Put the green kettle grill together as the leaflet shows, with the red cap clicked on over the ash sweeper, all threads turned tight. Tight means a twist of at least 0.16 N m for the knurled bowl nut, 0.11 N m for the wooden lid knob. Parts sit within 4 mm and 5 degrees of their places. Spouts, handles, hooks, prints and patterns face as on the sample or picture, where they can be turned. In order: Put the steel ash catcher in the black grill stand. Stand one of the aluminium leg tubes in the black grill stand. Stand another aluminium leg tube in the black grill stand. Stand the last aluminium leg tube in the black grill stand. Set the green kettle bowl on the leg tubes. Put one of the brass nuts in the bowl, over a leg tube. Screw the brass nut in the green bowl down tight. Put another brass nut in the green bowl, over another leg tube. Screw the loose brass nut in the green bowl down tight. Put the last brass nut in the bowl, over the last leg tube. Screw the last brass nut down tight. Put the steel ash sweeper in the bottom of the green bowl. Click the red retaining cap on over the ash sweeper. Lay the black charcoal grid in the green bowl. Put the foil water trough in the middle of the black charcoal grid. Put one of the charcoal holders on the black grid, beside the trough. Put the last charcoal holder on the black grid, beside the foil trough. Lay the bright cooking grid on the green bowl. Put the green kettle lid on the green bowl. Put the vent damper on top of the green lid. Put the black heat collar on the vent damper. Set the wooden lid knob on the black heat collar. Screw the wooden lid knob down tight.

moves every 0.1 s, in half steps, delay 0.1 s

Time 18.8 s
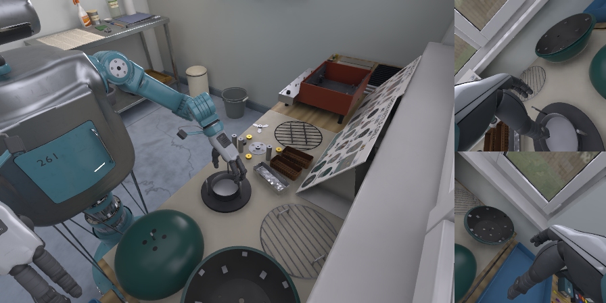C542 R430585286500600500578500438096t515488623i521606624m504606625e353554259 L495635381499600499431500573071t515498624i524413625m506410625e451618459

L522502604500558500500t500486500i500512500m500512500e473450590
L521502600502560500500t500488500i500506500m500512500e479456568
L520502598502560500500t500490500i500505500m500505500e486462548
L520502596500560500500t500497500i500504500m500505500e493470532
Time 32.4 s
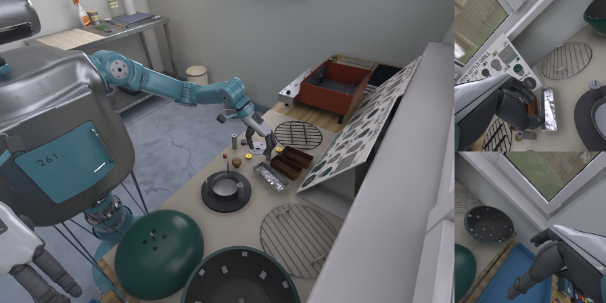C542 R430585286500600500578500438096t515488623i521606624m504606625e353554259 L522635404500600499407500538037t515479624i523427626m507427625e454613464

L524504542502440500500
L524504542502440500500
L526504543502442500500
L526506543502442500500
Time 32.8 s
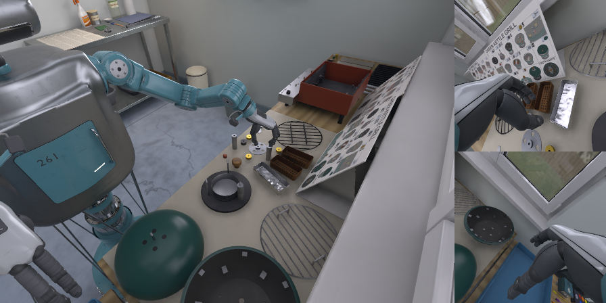C542 R430585286500600500578500438096t515488623i521606624m504606625e353554259 L528636414500600499401500490037t515479624i523427626m507427625e454615459

L524508542502444500500
L523510540500448500500
L521510536500454500500
L518512533502462500500
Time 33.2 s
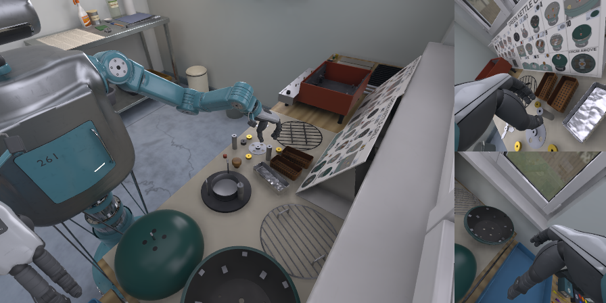C542 R430585286500600500578500438096t515488623i521606624m504606625e353554259 L533638423500600499411500453037t515479624i523427626m507427625e457616454

L514510524502472500500
L509508514500482500500
L506504507500490500500
hold
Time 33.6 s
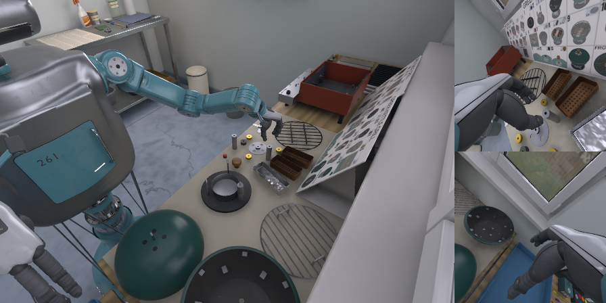C542 R430585286500600500578500438096t515488623i521606624m504606625e353554259 L535640426500600500420500440037t515479624i523427626m507427625e458616451

L500500502
hold
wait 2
L500508500
L500520498
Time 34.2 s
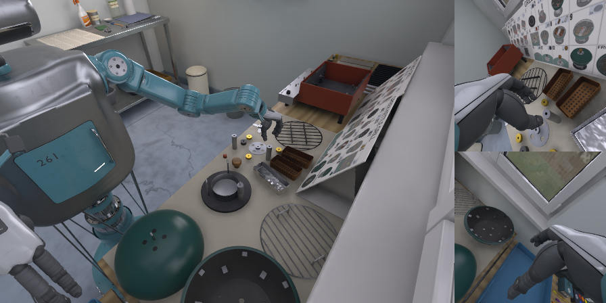C542 R430585286500600500578500438096t515488623i521606624m504606625e353554259 L536640426500600500420500440037t515479624i523427626m507427625e458616451

L500538498500500502500
L502552498
L500558498
L500556500
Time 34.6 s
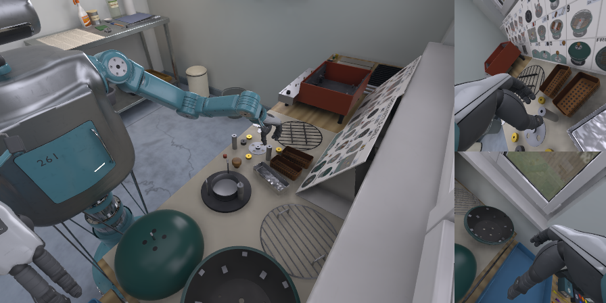C542 R430585286500600500578500438096t515488623i521606624m504606625e353554259 L536649426499600500420500440037t515479624i523427626m507427625e456619450

L500552500
L500548500
L500536500
L500522500
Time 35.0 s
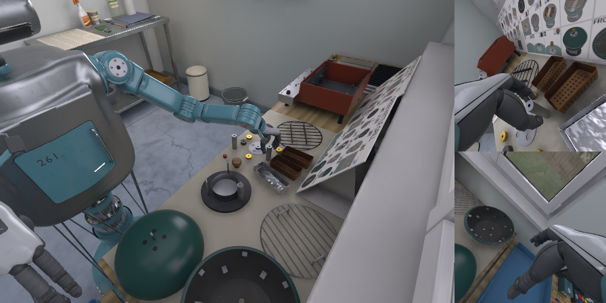C542 R430585286500600500578500438096t515488623i521606624m504606625e353554259 L536659426499600500420500440037t515479624i523427626m507427625e453622449

L500512500
hold
hold
Lt501496500i500504500m500503500
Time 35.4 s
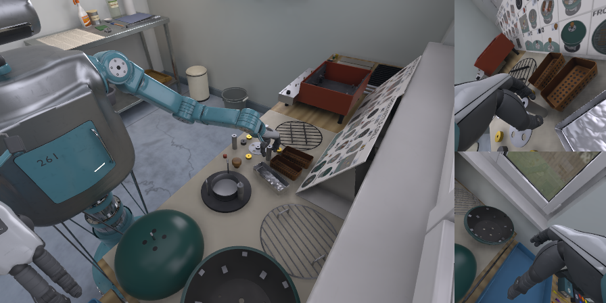C542 R430585286500600500578500438096t515488623i521606624m504606625e353554259 L536661426500600500420500440037t515479624i523427626m507427625e453622449

Lt501494500i500506500m500505500
Li500506500
Lt500495500i500506500m500505500
Lt500496500i500506500m500505500
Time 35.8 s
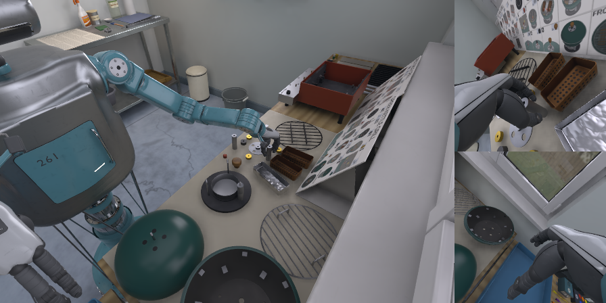C542 R430585286500600500578500438096t515488623i521606624m504606625e353554259 L536661426500600500420500440026t516474624i523433626m507431625e453622449

Lt500496500i500506500m500505500
Lt500496500i500506500m500505500
Lt500496500i500506500m500505500
Lt500501500i500501499m500505500
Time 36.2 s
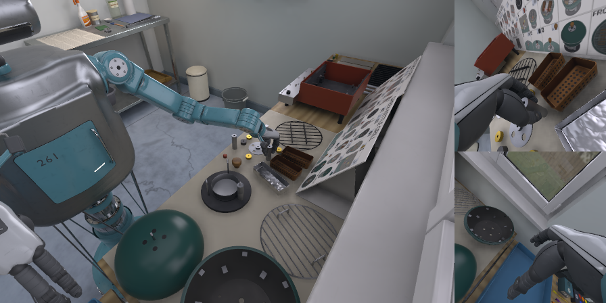C542 R430585286500600500578500438096t515488623i521606624m504606625e353554259 L536661426500600500420500440016t515470625i524439626m507438625e453622449

Lm500505500
Lt500495499i500505499m499501500
Lt500489498i499507499m499501499
Lt500488497
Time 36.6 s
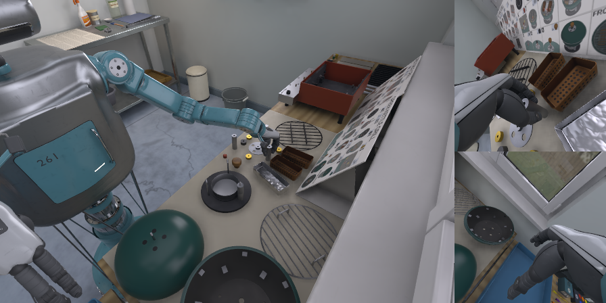C542 R430585286500600500578500438096t515488623i521606624m504606625e353554259 L536661426500600500420500440015t515471625i524441626m506440626e453622449

Lt501488497i499507498m500503498
Lm500504498
Lt502489497i499508497
hold
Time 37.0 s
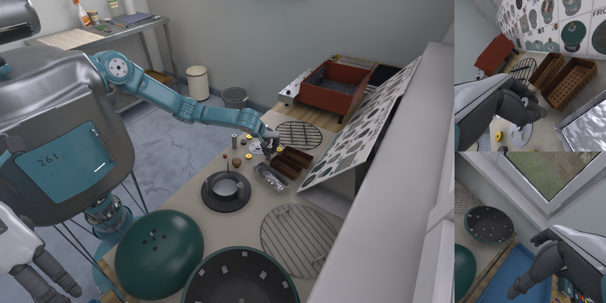C542 R430585286500600500578500438096t515488623i521606624m504606625e353554259 L536661426500600500420500440013t514469625i525441626m506440625e453622449

hold
L500494498t502488497i498507498
L496484499
L487464495500504500500m500505498
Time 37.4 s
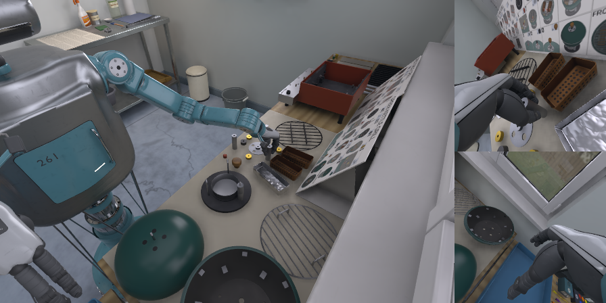C542 R430585286500600500578500438096t515488623i521606624m504606625e353554259 L535660426500600500420500440013t515469625i525441626m506440625e453622449

L473446490500510500500i498508497
L452434478500518500500t502487496i498509497e491492531
L436430470500524500500t502486496e485492534
L426432462500526500500e484496528
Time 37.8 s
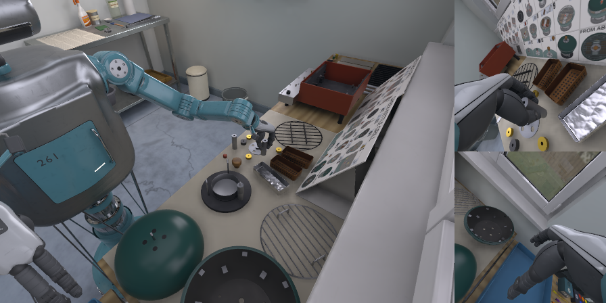C542 R430585286500600500578500438096t515488623i521606624m504606625e353554259 L528649423500600500415500448013t515469625i525442626m506440625e452621453

L420438455500528502500e486500522
L417444451500530502500i497509497
L419450451500532502500
L423454452500530502500
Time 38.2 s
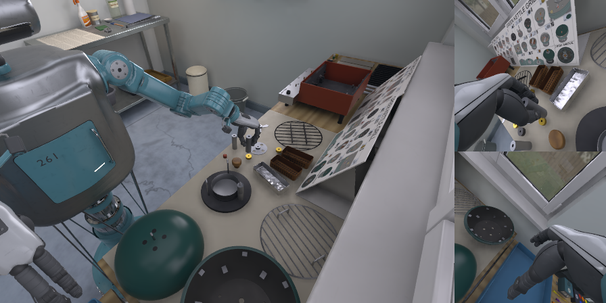C542 R430585286500600500578500438096t515488623i521606624m504606625e353554259 L509635412500600500405501470013t515469625i524441626m506440625e448621458

L428462455498526502500e506498499
L437472459498522502500e518478514
L449480466500518500500e529458528
L464488477500512500500e524462523
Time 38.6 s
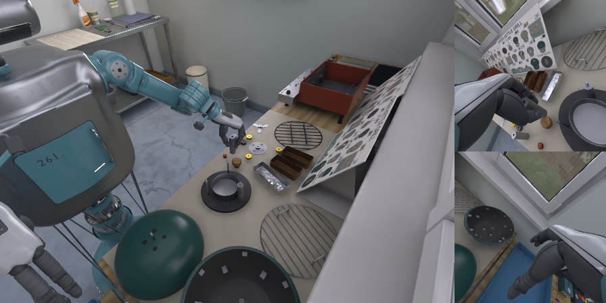C542 R430585286500600500578500438096t515488623i521606624m504606625e353554259 L496629404501600501401501486013t515469625i524441626m506440625e451617461

L478494486e515478513
L490498494498502502500
hold
hold
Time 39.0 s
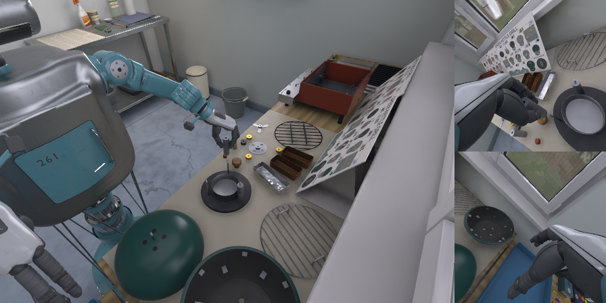C542 R430585286500600500578500438096t515488623i521606624m504606625e353554259 L493628402500600500401500488013t515469625i524441626m506440625e453614462

hold
hold
L500506500i498511496e499494506
L500512500498500498500e496490517
L500520500495500497500e491486525
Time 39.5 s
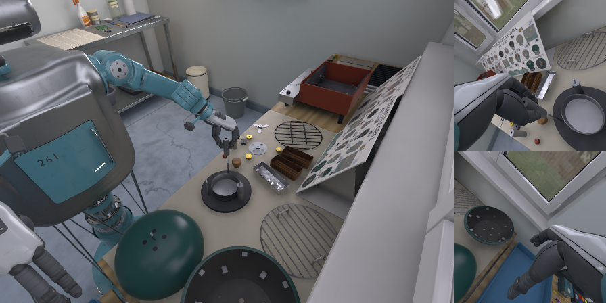C542 R430585286500600500578500438096t515488623i521606624m504606625e353554259 L493629402500600499401500488013t515469625i524441626m506440625e453613464

L500528498495500495500e487492523
L500530500
L500528500
L500520500
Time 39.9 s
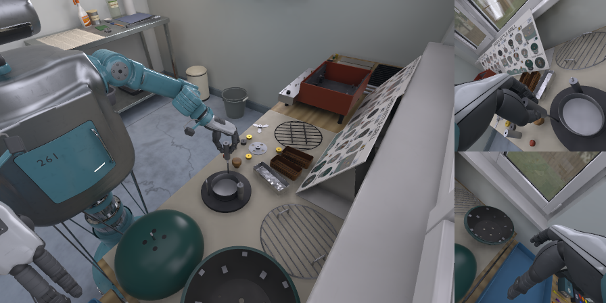C542 R430585286500600500578500438096t515488623i521606624m504606625e353554259 L493635402502600497401502488013t515469625i524442626m506440625e451612467

L500514500
hold
L500502500500500498500
hold
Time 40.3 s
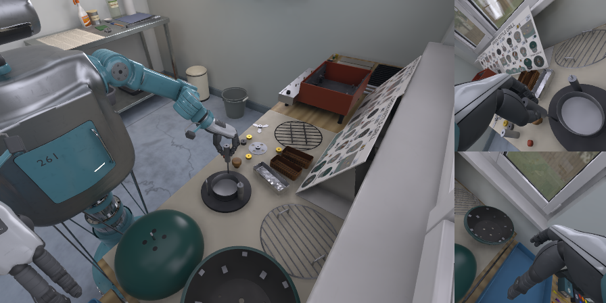C542 R430585286500600500578500438096t515488623i521606624m504606625e353554259 L493637402502600497401502488013t515469625i524442626m506440625e449613468

hold
hold
L500508500
L500518500
L498536500
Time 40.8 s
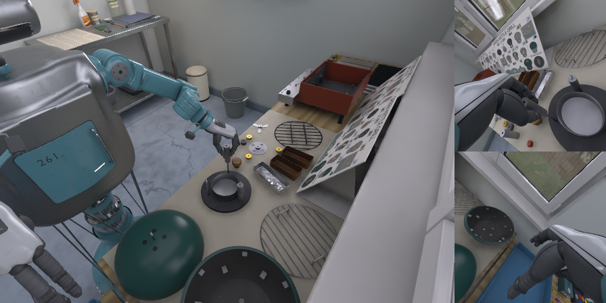C542 R430585286500600500578500438096t515488623i521606624m504606625e353554259 L493638402503600497401503488013t515469625i524442626m506440625e449613468

L500550500
L500564500
L500564500
L500554500
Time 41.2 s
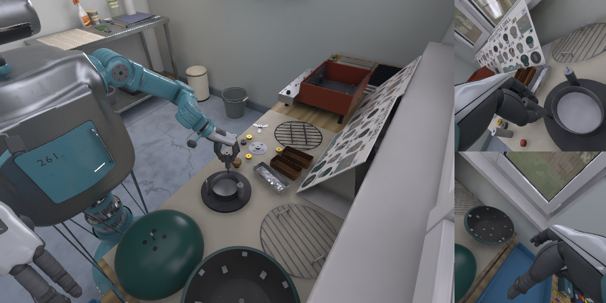C542 R430585286500600500578500438096t515488623i521606624m504606625e353554259 L493649402503600497401502488012t515469625i524442626m506440625e444616469

L500542500
L500528500
L500516500t501490497i498508497m500503499
L500506500t500497499i499503499m500501500
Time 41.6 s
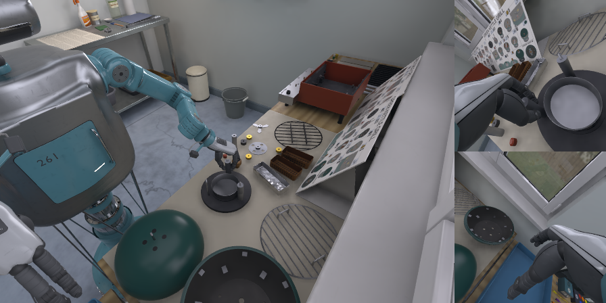C542 R430585286500600500578500438096t515488623i521606624m504606625e353554259 L493657402503600497401503488012t515469625i524442626m506440625e441618469

Lt500501500i500499500m500499500
Lt500501500i500499500
Lt500501500i500498500m500498500
Lt500502500i500498500m500497500
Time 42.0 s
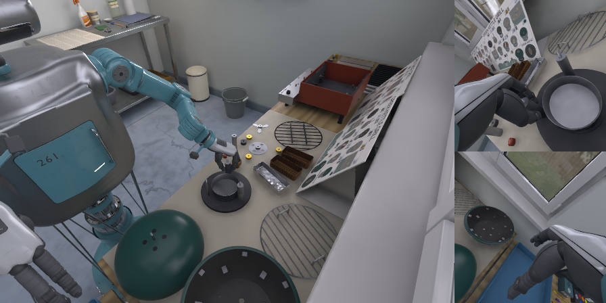C542 R430585286500600500578500438096t515488623i521606624m504606625e353554259 L493658402503600497401503488016t515471625i524440626m506439625e441618469

Lt500505500i500493500m500494500
Lt500509500i499487499m500489500
Lt500506500i499490499m500492500
hold
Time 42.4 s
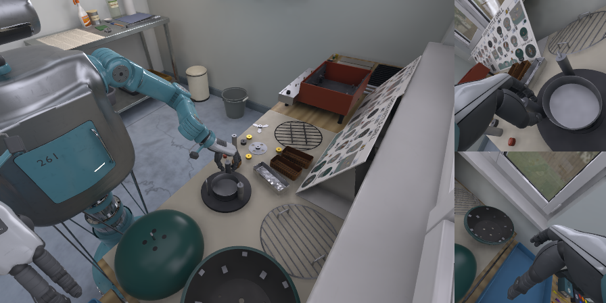C542 R430585286500600500578500438096t515488623i521606624m504606625e353554259 L493658402503600497401503488027t515475625i524433626m506433625e441618469

Li500499500
hold
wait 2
L500492500
L500482500
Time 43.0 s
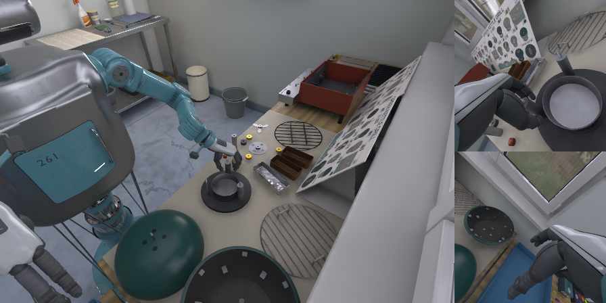C542 R430585286500600500578500438096t515488623i521606624m504606625e353554259 L493657402503600497401503488035t515479625i524428625m506428625e441618469

L500466500e515486503
L500454502t500501500i500499500m500498500
L501444514500502502500
L503442532500506502500m500499500
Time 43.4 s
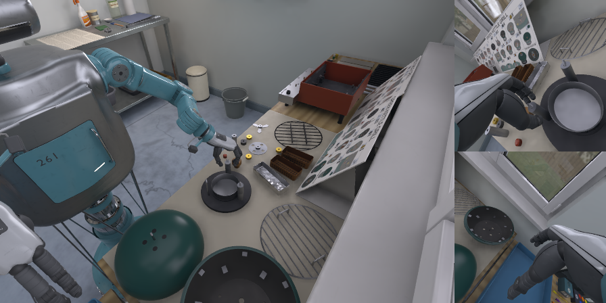C542 R430585286500600500578500438096t515488623i521606624m504606625e353554259 L493648403503600497401502489037t515479625i524427625m506427625e444614471

L507450558500510502500
L510462580502512502500
L514474595502516502500e434454570
L515482601502518502500e414478556
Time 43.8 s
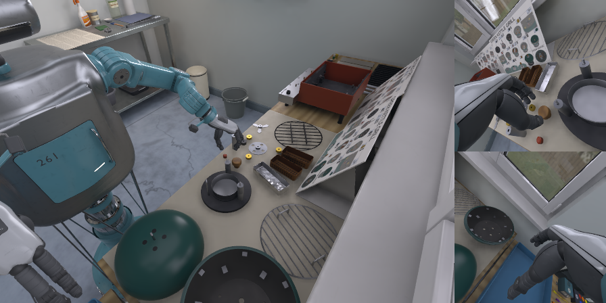C542 R430585286500600500578500438096t515488623i521606624m504606625e353554259 L495640416501600498400501496037t515479625i524427625m506427625e441605481

L517490603502518502500
L518494598504516499500
L516500587504514499500
L512506571504512499500
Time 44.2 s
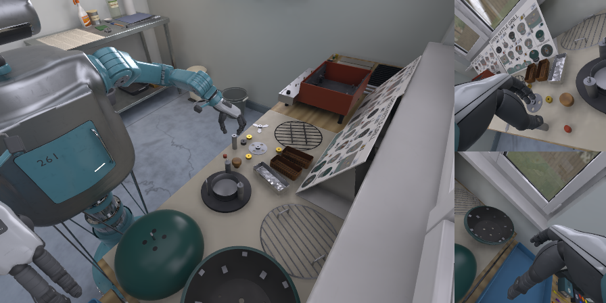C542 R430585286500600500578500438096t515488623i521606624m504606625e353554259 L499638438500600499401500510037t515479625i524427625m506427625e421602491

L509508549502508500500
L505506532
L504504516500502500500
hold
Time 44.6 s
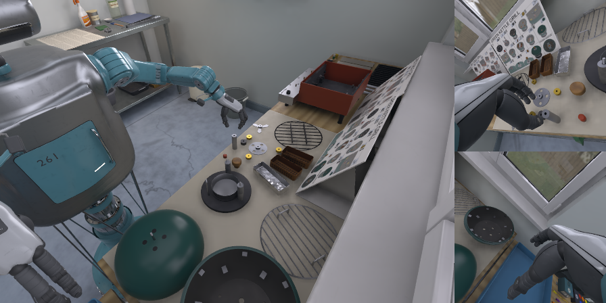C542 R430585286500600500578500438096t515488623i521606624m504606625e353554259 L500640446500600499401500514037t515479625i524427625m506427625e417601492

hold
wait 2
L500510498
L500522498
L500538498
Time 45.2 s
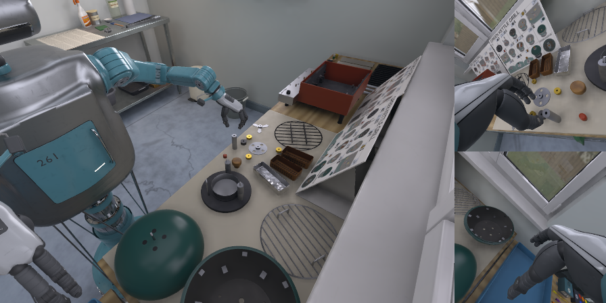C542 R430585286500600500578500438096t515488623i521606624m504606625e353554259 L500641446500600500401500515037t515479625i524427625m506427625e417602492

L500550498e497506497
L499556496502500500500e499508494
L500556498
L500552498500500500500
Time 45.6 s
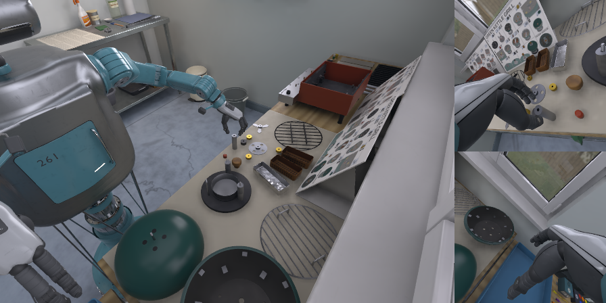C542 R430585286500600500578500438096t515488623i521606624m504606625e353554259 L500650445500600500401500514037t515479625i524427625m506427625e416603491

L500548500
L500536500
L500524500
L500512500
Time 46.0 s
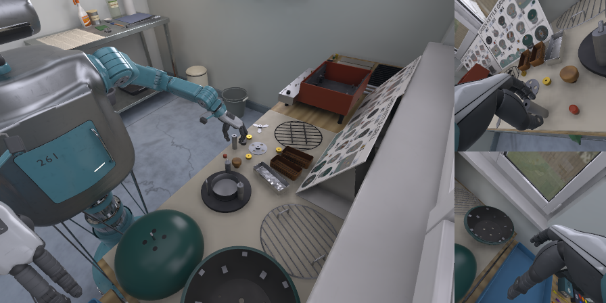C542 R430585286500600500578500438096t515488623i521606624m504606625e353554259 L500660445500600500401500514037t515479625i524427625m506427625e415607489

hold
hold
Lt501496500i500502500m500503500
Lt501494500i500505500m500505500
Lt500494500m500505500
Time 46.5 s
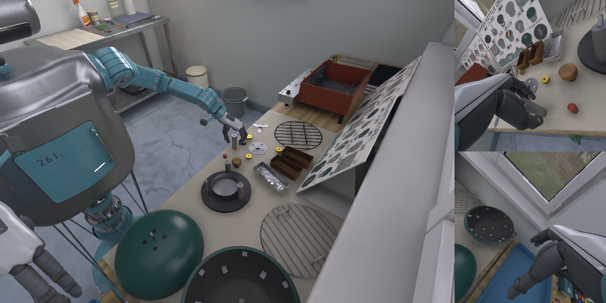C542 R430585286500600500578500438096t515488623i521606624m504606625e353554259 L500661445500600500401500515035t515478625i524428625m506428625e415607489

Lt500494500i500505500m500505500
Lt500495500i500505500m500505500
Lt500495500i500505500m500505500
Lt500495500i500505500m500505500
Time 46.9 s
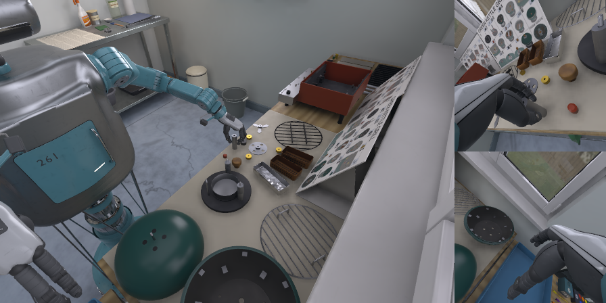C542 R430585286500600500578500438096t515488623i521606624m504606625e353554259 L500661445500600500401500514020t515470625i524435625m506435625e415607489

Lt500495500i500505500m500505500
Lt500500499i500505500m500501500
Lt500500499i500505500m500500499
Lt500494499i500501500m500503499
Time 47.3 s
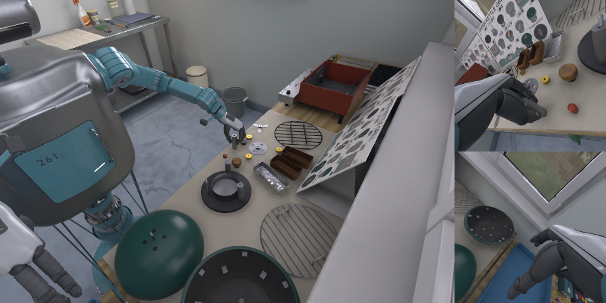C542 R430585286500600500578500438096t515488623i521606624m504606625e353554259 L500661445500600500401500515016t515470625i524440626m506437626e415607489

Lt501488498i499501499m500505499
Li499501499m500505499
Lt501489497i499504498m500506498
hold
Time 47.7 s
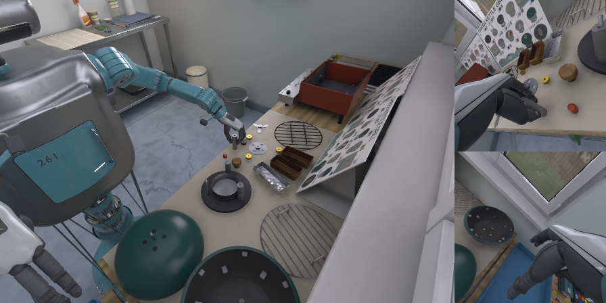C542 R430585286500600500578500438096t515488623i521606624m504606625e353554259 L500661445500600500401500515014t516467625i524439626m506437626e415607489

Lm500507497
hold
Lt500489497
L500496500
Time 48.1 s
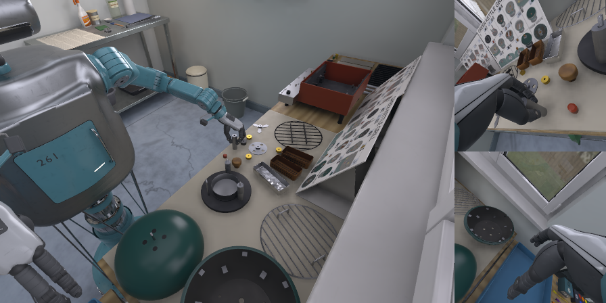C542 R430585286500600500578500438096t515488623i521606624m504606625e353554259 L500661445500600500401500515013t516467625i524439625m507438626e415607489

L500490500
L500482500t500488496
L500474500
L500474500i499505499
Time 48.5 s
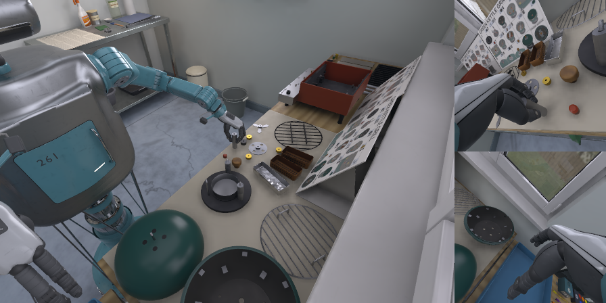C542 R430585286500600500578500438096t515488623i521606624m504606625e353554259 L500659445500600500401500515013t516467625i524439625m507438626e415606489

L500482500t500487496m499508497
L500490500t501486496
Li499506498
hold
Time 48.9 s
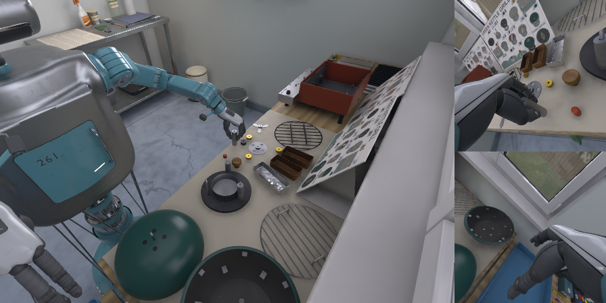C542 R430585286500600500578500438096t515488623i521606624m504606625e353554259 L500655445500600500401500515013t516466625i524439625m506438626e415605490

hold
hold
L500498502e493518489
L503498503e486544473
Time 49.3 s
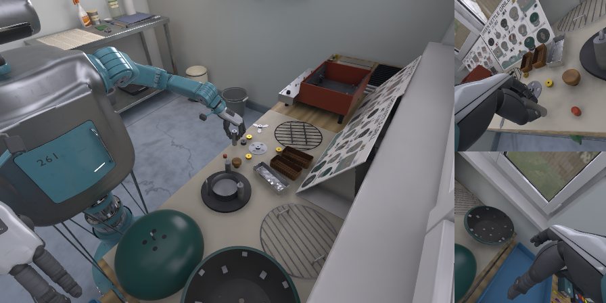C542 R430585286500600500578500438096t515488623i521606624m504606625e353554259 L500655445500600500401500515013t516467625i524440625m506438626e415606489

L500500500e482560457
L499500496e484554458
L499500496e492534473
hold
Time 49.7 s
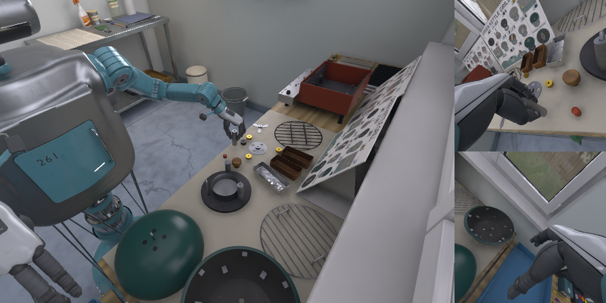C542 R430585286500600500578500438096t515488623i521606624m504606625e353554259 L500655445500600500401500515013t516467625i524440625m506438626e412617482

hold
hold
L496492493500504500500
L492484481500510500500
L483468461500520500500
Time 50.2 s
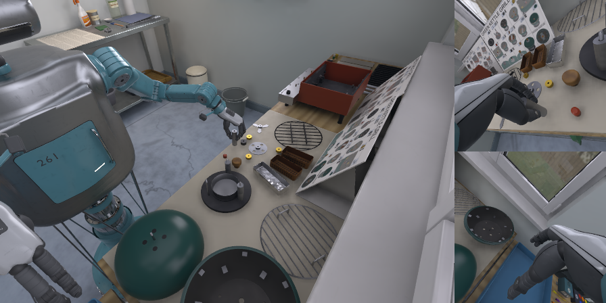C542 R430585286500600500578500438096t515488623i521606624m504606625e353554259 L500654444500600500401500516013t516467625i524440625m506438626e412616482

L474456440500532500500
L468450423500542500500
L463452410500550502500
L460454405500556502500
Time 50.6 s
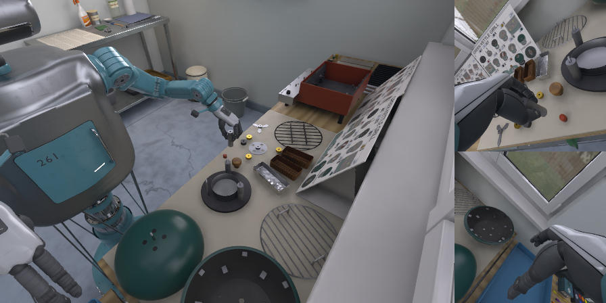C542 R430585286500600500578500438096t515488623i521606624m504606625e353554259 L494645431500600501408500540013t516467625i524440625m506438626e418612485

L460456405500558500500
L462458404498560500500t500487496m500509496
L463460402498560500500
L466462403498560500500
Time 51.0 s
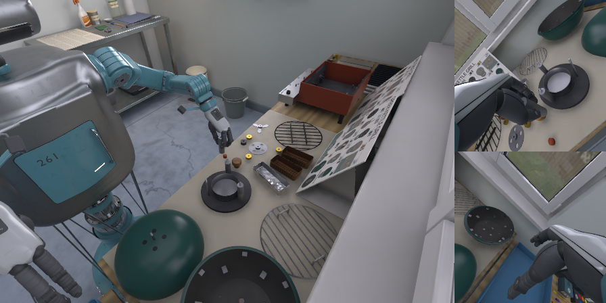C542 R430585286500600500578500438096t515488623i521606624m504606625e353554259 L485637411500600501433499574013t516467625i524440625m506438625e432605486

L466466403498558500500
L469472409498552502500
L473476416498546502500
L479482427498538500500e573464461
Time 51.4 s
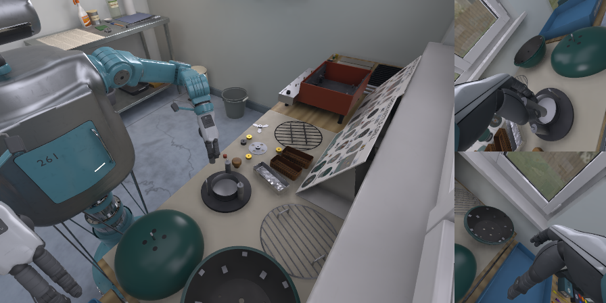C542 R430585286500600500578500438096t515488623i521606624m504606625e353554259 L479631394500600501463499593013t515467625i524440625m506438625e447597482

L482490438498530500500e549504452
L487496454498522500500e530524458
L491498471498514500500
L495500487
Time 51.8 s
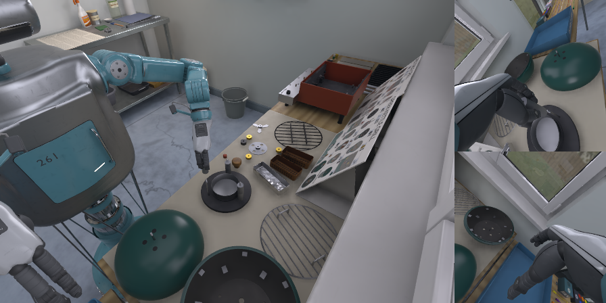C542 R430585286500600500578500438096t515488623i521606624m504606625e353554259 L475628380500600501487499599013t515467625i524440625m506438625e460595472

L499498494
hold
hold
hold
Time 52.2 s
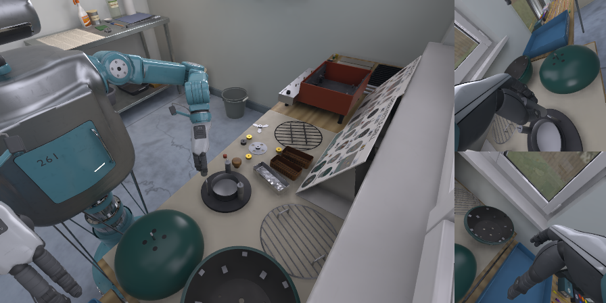C542 R430585286500600500578500438096t515488623i521606624m504606625e353554259 L474628379500600500488500599013t515467625i524440625m506438625e460596472

L502506502
L502510502500502498500
L502518500
L500524500500500498500
L500530500
